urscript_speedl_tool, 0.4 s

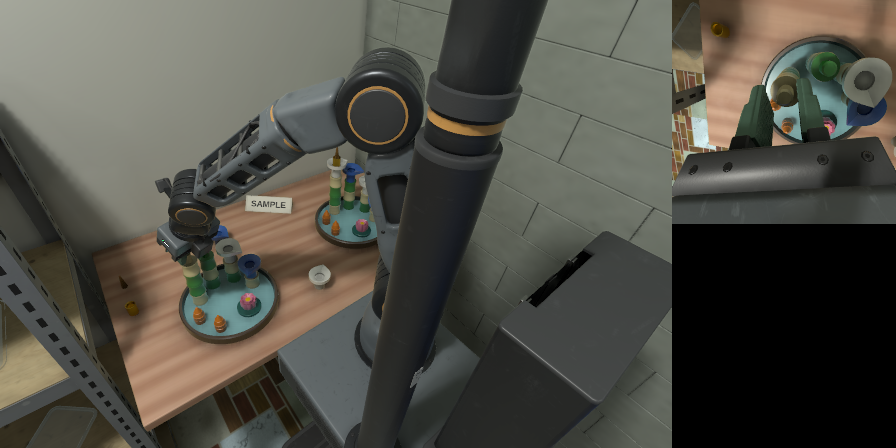R -280 528 528, -35 90 27, 60 0 80, 26. Base. Camera 704, 2 65 76, 100 -4 0

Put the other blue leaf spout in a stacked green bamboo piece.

speedl(in_tool([0.097, 0.099, -0.008, 0.08, -0.17, -0.18]), a=5)
rq_move(76)
set_base([0.000, 0.000, 0.000])
